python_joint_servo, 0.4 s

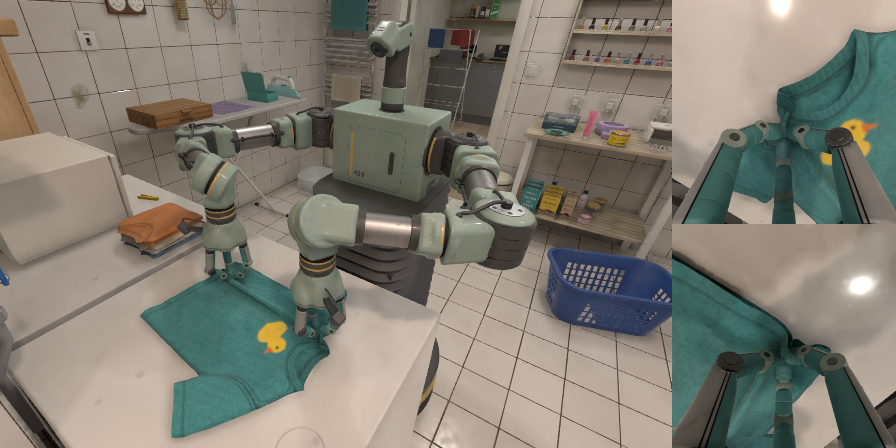R joints 89 30 -86 97 -129 115 32, 515 -134 863, 1 0 -100, -100 8 -1, 2, tips 0 -10 143, 7 4 143, -8 4 143. L joints 91 28 -88 91 -127 113 22, 534 123 863, 1 0 -100, 100 -8 1, 3, tips 0 10 143, 8 -5 143, -7 -5 143. Torso joints 257. Base. Camera 905 396 1368, -73 -46 -51, -55 83 2
right.servo_j([1.561, 0.527, -1.494, 1.689, -2.252, 2.015, 0.567])
right.gripper.move(0.002)
right.move_thumb(0.000, -0.010, 0.143)
right.move_index(0.007, 0.004, 0.143)
right.move_middle(-0.008, 0.004, 0.143)
left.servo_j([1.585, 0.481, -1.531, 1.591, -2.209, 1.965, 0.390])
left.gripper.move(0.003)
left.move_thumb(0.000, 0.010, 0.143)
left.move_index(0.008, -0.005, 0.143)
left.move_middle(-0.007, -0.005, 0.143)
torso.move(0.257)
base.move(0.000, 0.000, 0.000)

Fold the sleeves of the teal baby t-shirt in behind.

right.servo_j([1.612, 0.525, -1.490, 1.678, -2.216, 2.055, 0.541])
right.gripper.move(0.018)
right.move_thumb(0.000, 0.010, 0.131)
right.move_index(-0.018, -0.010, 0.122)
right.move_middle(0.018, -0.011, 0.122)
left.servo_j([1.637, 0.480, -1.529, 1.587, -2.181, 2.006, 0.368])
left.gripper.move(0.016)
left.move_thumb(0.000, -0.009, 0.131)
left.move_index(-0.017, 0.010, 0.122)
left.move_middle(0.017, 0.009, 0.123)
